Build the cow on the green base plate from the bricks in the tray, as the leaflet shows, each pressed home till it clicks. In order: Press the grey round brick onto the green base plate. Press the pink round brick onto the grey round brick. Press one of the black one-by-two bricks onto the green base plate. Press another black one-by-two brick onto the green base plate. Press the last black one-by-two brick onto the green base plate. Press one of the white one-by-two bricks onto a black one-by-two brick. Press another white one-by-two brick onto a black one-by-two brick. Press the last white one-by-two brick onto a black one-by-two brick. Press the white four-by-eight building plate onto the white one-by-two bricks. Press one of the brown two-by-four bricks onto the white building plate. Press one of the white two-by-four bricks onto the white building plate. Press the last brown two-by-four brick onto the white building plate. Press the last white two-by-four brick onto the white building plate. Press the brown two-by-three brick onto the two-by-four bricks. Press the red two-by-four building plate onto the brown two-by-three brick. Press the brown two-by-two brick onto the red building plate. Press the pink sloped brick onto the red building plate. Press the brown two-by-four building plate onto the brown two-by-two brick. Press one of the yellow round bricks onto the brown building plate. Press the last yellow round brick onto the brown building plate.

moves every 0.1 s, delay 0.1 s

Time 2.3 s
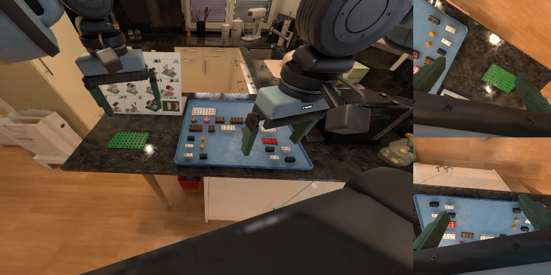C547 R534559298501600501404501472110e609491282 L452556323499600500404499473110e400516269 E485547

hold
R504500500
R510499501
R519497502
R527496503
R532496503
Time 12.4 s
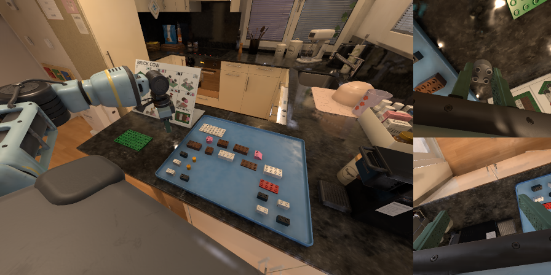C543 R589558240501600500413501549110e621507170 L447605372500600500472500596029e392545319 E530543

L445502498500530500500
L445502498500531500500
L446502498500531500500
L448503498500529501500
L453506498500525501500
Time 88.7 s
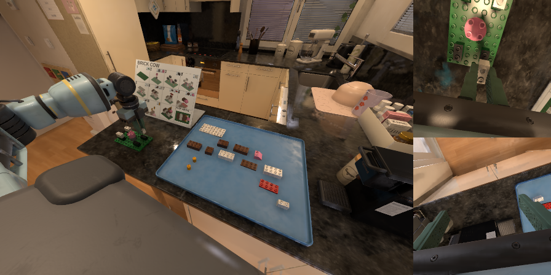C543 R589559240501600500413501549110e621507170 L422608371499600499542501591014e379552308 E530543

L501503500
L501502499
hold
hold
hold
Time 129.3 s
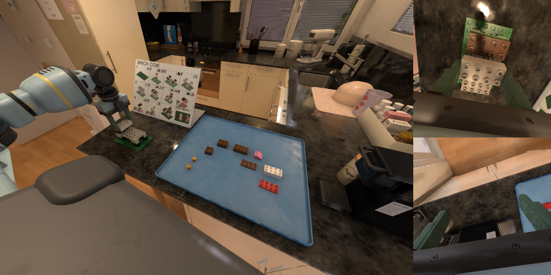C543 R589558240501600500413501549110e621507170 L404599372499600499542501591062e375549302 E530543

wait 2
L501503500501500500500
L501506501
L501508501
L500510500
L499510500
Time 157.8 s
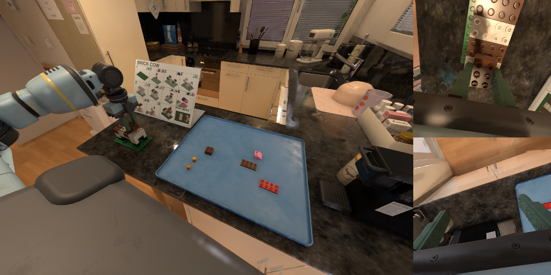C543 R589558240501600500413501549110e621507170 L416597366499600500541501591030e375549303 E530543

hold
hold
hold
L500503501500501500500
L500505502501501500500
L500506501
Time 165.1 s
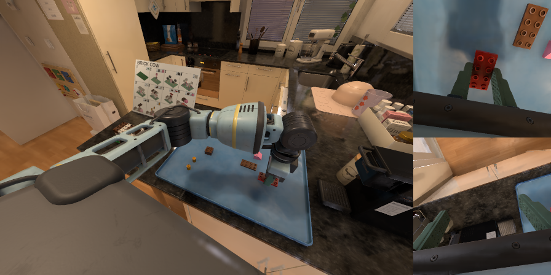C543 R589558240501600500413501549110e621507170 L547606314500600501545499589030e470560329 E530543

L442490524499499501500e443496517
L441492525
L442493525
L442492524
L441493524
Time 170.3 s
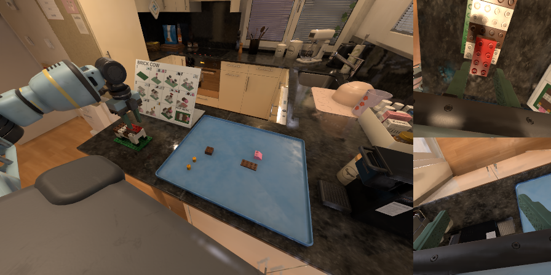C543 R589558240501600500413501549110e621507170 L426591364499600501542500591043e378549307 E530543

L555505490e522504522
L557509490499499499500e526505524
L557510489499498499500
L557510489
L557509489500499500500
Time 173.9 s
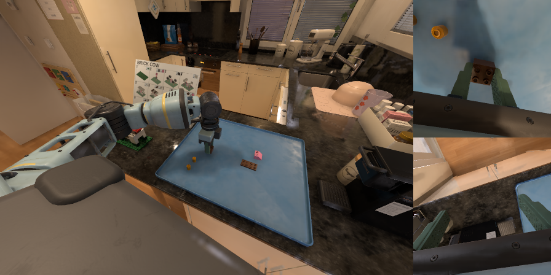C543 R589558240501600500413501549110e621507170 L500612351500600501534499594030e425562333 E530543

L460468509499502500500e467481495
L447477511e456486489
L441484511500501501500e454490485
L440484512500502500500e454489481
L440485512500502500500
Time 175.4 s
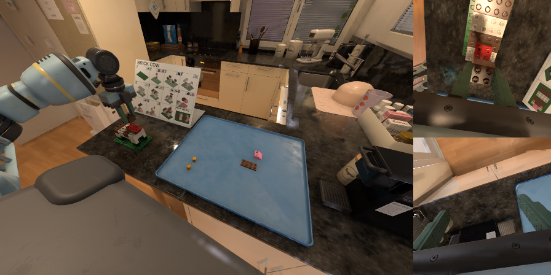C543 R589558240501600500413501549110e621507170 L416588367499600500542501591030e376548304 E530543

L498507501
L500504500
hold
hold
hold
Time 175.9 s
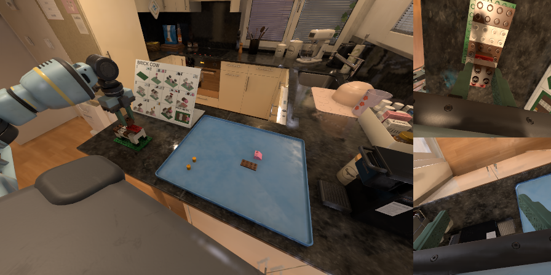C543 R589558240501600500413501549110e621507170 L414591367499600500542501591030e375548303 E530543

L501502500
L501505501500500499500
L500506501
L500506500
L500506500
L500507500
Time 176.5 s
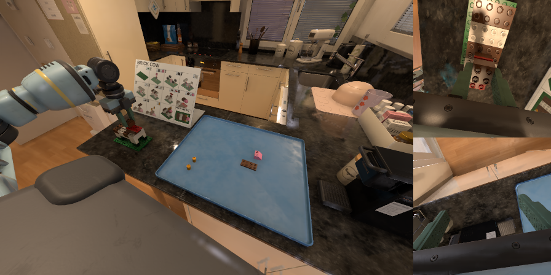C543 R589558240501600500413501549110e621507170 L414594368500600500542500591030e375548303 E530543

L500509500
L499512499499500501500
hold
L499510499
hold
hold
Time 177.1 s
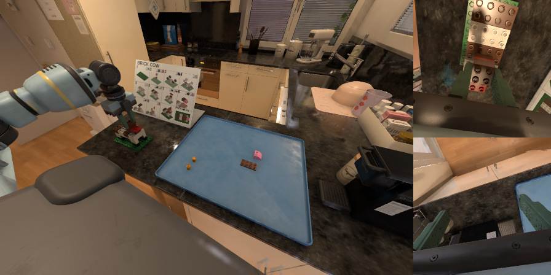C543 R589559240501600500413501549110e621507171 L414595368500600500542500591030e375549303 E530543

L500506500
L500502500499500500500
L500501500500500500500
L500500500500500500510
L500500500500500500508
hold
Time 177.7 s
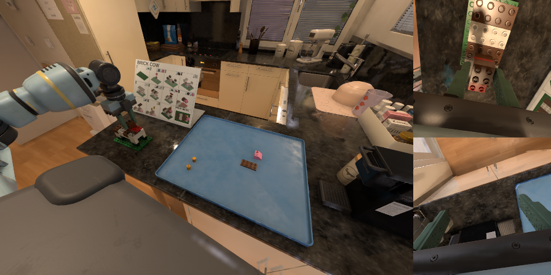C543 R589558240501600500413501549110e621507170 L414595368500600500542500591038e375548303 E530543

hold
L500498500
L500491500
L503483500
L518479497
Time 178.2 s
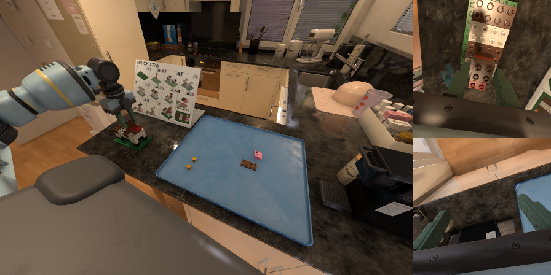C543 R589558240501600500413501549110e621507170 L415591368500600500542500591038e375548303 E530543

L535480494500500500505
L549490492e517500519
L557502490499499500500e521501522
L560507489
L560508489
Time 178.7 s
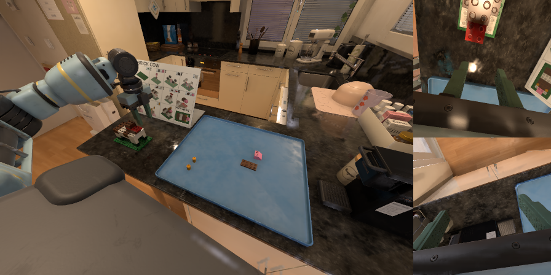C543 R589558240501600500413501549110e621507170 L441587363500600500541500591043e385549314 E530543

L560507490500499500500
L560509490
L560509489500499500500
L560508489
L560508489500499499500e545503519
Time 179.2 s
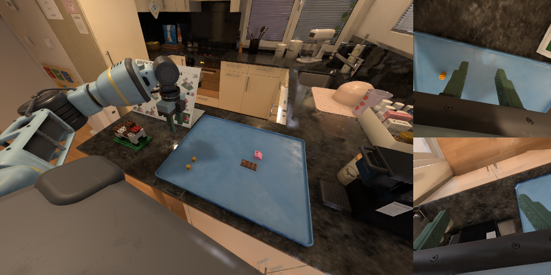C543 R589558240501600500413501549110e621507170 L474592358499600500540500592043e406553327 E530543

L559508490
L559508490500499500500
L560510489
L560508489
L559507489500499499500
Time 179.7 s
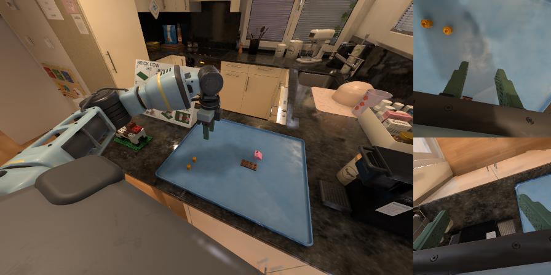C543 R589558240501600500413501549110e621507170 L507597353499600500538501592043e434556335 E530543

L559508490e554498500
L559508490501499500500e555498495
L560508489501499500500e557501490
L559509489500499499500e556500486
L553512491
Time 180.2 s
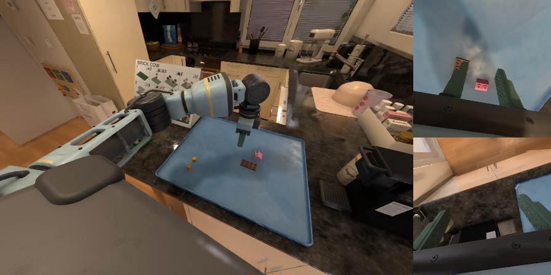C543 R589558240501600500413501549110e621507170 L539601348499600499536501593043e466556331 E530543

L545514493501499499500
L529517495
L514516498
L505510501
L501504501
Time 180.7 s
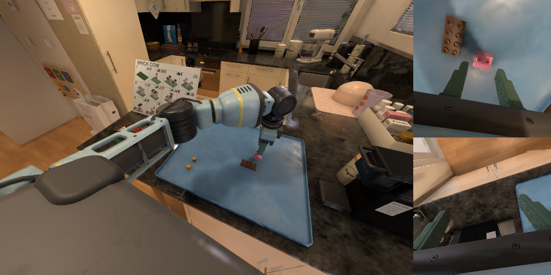C543 R589558240501600500413501549110e621507170 L554609346500600500535500594043e480558325 E530543

hold
hold
hold
L500505500
L500511499500500501500
L500515499
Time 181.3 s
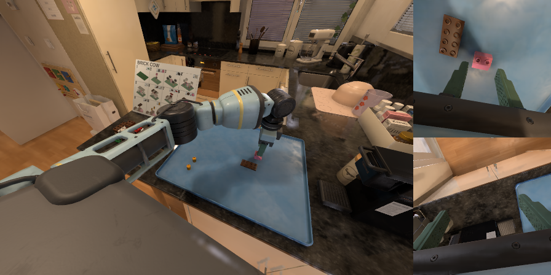C543 R589558240501600500413501549110e621507170 L554611345500600500535500594043e480559325 E530543

L500516500
L500514500
L500511500
L500506500
L500502500500500500477
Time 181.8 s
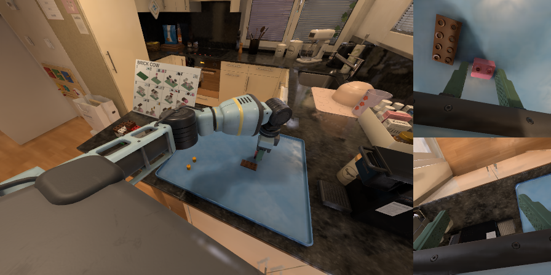C543 R589558240501600500413501549110e621507170 L554618345499600500535500593043e481563324 E530543

hold
L500500500
hold
L500499500
L500490500
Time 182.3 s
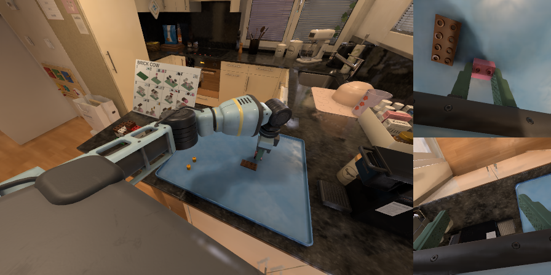C543 R589558240501600500413501549110e621507170 L554618345499600500536500593030e481563324 E530543

L498479500
L488469502
L474465504e473483516
L457470508500501500500e456487520
L444481509e444495520
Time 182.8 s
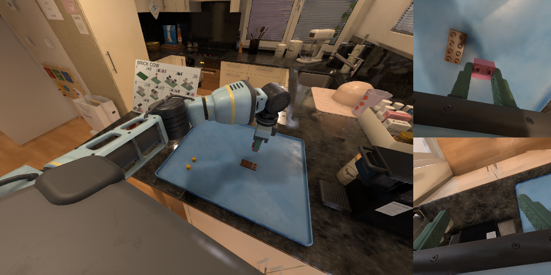C543 R589558240501600500413501549110e621507170 L543603347500600501536499593030e469556330 E530543

L438487509499501500500e440499516
L436489510499501501500e439499511
L437489510e440497506
L437490510499501501500
L437489510
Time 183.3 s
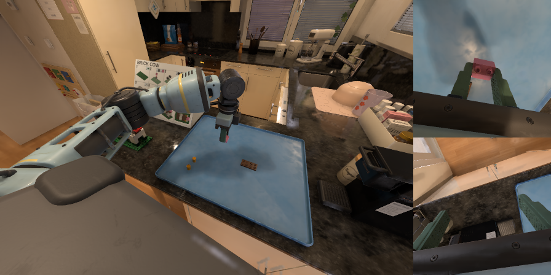C543 R589558240501600500413501549110e621507170 L509596352499600501538500593030e436555335 E530543

L437490510500501500500
L437490510
L438489510499501501500
L438489510499502501500e451491482
L438489510e451490478
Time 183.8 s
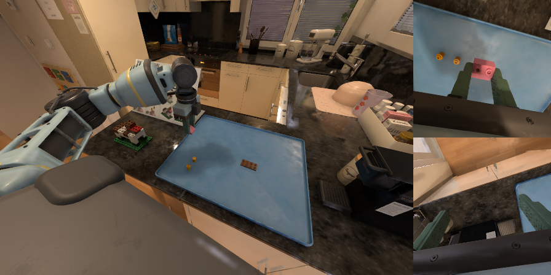C543 R589558240501600500413501549110e621507170 L474590356499600500540500592030e406552328 E530543

L437489510
L437489510500501500500
L438489510
L438489510
L440491509500501501500
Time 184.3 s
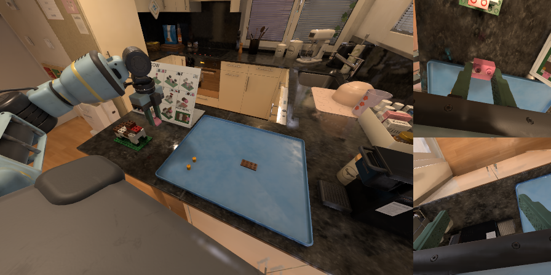C543 R589558240501600500413501549110e621507170 L440584361499600500541500591030e384549313 E530543

L445495508
L461505506
L478513504
L491513502
L497508501
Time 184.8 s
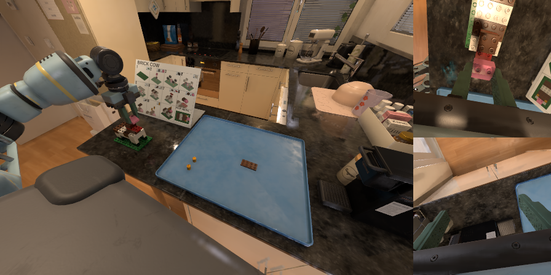C543 R589558240501600500413501549110e621507170 L422586364499600500542501591030e377548305 E530543

hold
L501502500
hold
hold
hold
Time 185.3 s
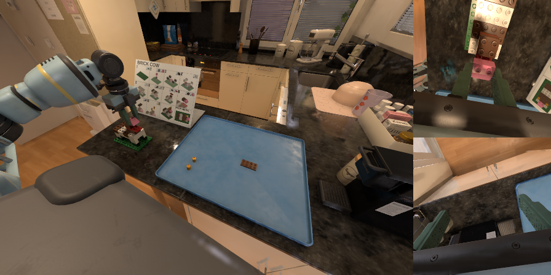C543 R589558240501600500413501549110e621507170 L422588364499600500542501591030e377548305 E530543

L500503500
L500506501501500500500
L500509501
L500511500
L500510500
L499508501
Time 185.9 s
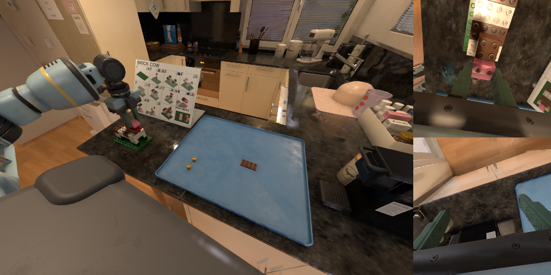C543 R589558240501600500413501549110e621507170 L422592364499600501542500591030e376548304 E530543

L499508500
L500508500
L500509500499500500500
L500513500
hold
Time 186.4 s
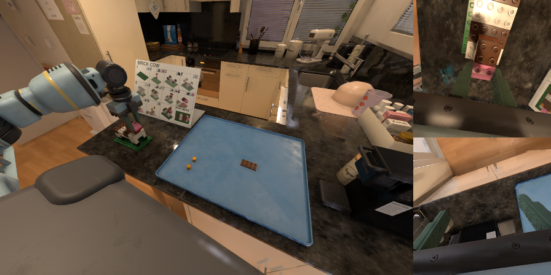C543 R589558240501600500413501549110e621507171 L422595365499600501542500591030e376549305 E530543

hold
hold
L500507500
L500503500500500500500
L500502500
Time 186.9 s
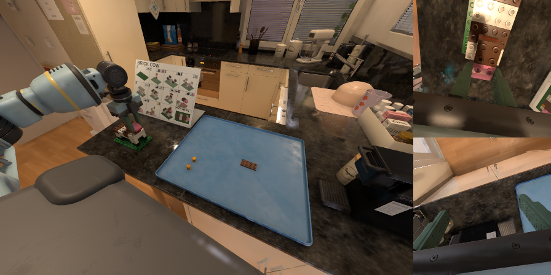C543 R589558240501600500413501549110e621507171 L422595364498600500542500591030e376549304 E530543

L500501500500500500510
L500501500500500500508
hold
hold
L500498500
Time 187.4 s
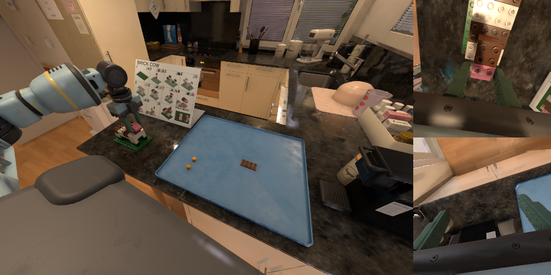C543 R589558240501600500413501549110e621507170 L422595364499600500542500591038e376549304 E530543

L500491500
L503483499
L516479496500497499500
L532480492500493500537
L546491488500487500500e517499519
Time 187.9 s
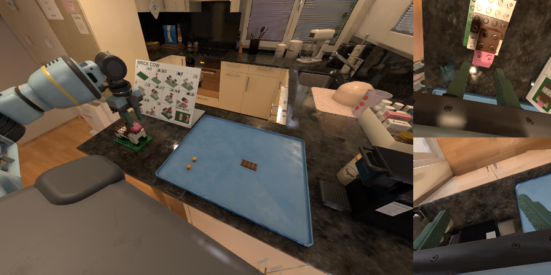C543 R589558240501600500413501549110e621507170 L429587362499600501537500593042e379549307 E530543

L555502485500482500500
L557507485500479500500
L557509485499479500500
L557510485499479499500
L558509484500478499500
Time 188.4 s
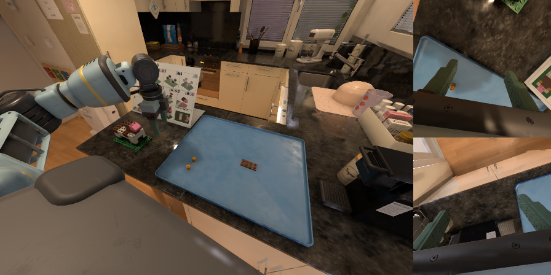C543 R589558240501600500413501549110e621507170 L459590354499600500501500600075e393550320 E530543

L558509484500478500500
L558509484500479500500
L557509485500479499500
L557509485500479499500e547504515
L557509485500478500500e549503512
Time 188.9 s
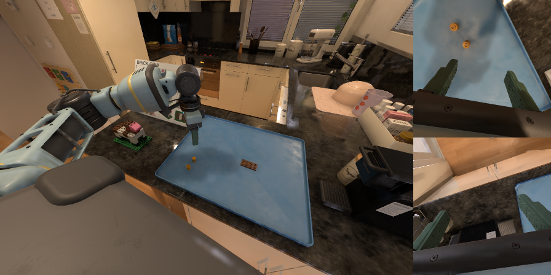C543 R589558240501600500413501549110e621507170 L491595347499600500461499592075e418555332 E530543

L557509485500478500500e551504509
L557511484499479499500
L557509485500479499500
L557509485500479499500
L555510485500479500500
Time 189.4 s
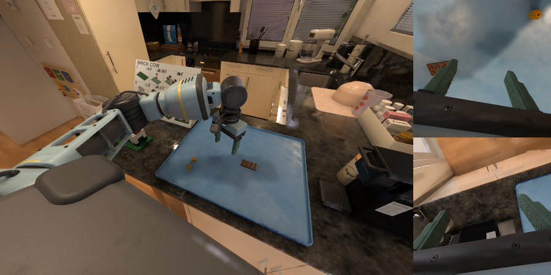C543 R589558240501600500413501549110e621507170 L522600339499600500428500569075e448558334 E530543

L550513486500479500500
L543516488501480499500e539505491
L527517492501485499500
L513515497500492499500
L503510500500497499500
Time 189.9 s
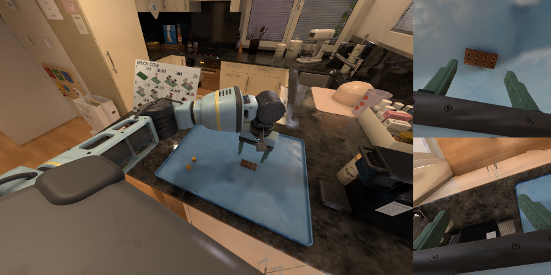C543 R589558240501600500413501549110e621507170 L541608334500600500411500545075e466561330 E530543

L500505500
hold
L500500500500500500500
hold
hold
L500505501
